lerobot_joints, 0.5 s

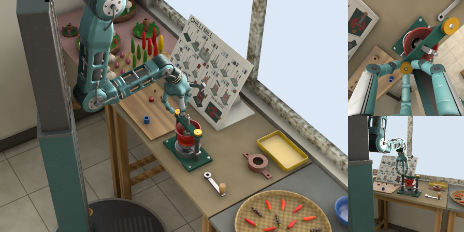R joints -21 -19 120 7 -62 160, 315 89 166, 4 -9 -100, -79 -61 2, 27, tips 0 -22 152, 19 11 152, -19 11 152. Torso joints 826. Base. Camera 38 -1448 1590, 12 72 -68, 99 -17 0
{"j1.pos": -20.9, "j2.pos": -19.5, "j3.pos": 119.5, "j4.pos": 7.3, "j5.pos": -61.9, "j6.pos": 160.2, "grip.pos": 19, "thumb_x.pos": 0.0, "thumb_y.pos": -21.9, "thumb_z.pos": 151.9, "index_x.pos": 19.3, "index_y.pos": 11.1, "index_z.pos": 152.2, "middle_x.pos": -19.0, "middle_y.pos": 11.0, "middle_z.pos": 152.0, "t1.pos": 825.6, "forward.pos": 0.0, "left.pos": 0.0, "turn_left.pos": 0.0}

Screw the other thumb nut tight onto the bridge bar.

{"j1.pos": -9.4, "j2.pos": -11.6, "j3.pos": 114.1, "j4.pos": 34.3, "j5.pos": -93.2, "j6.pos": 103.6, "grip.pos": 20, "thumb_x.pos": 0.0, "thumb_y.pos": -22.5, "thumb_z.pos": 151.6, "index_x.pos": 21.0, "index_y.pos": 11.8, "index_z.pos": 152.6, "middle_x.pos": -19.7, "middle_y.pos": 11.5, "middle_z.pos": 151.6, "t1.pos": 825.6, "forward.pos": 0.0, "left.pos": 0.0, "turn_left.pos": 0.0}
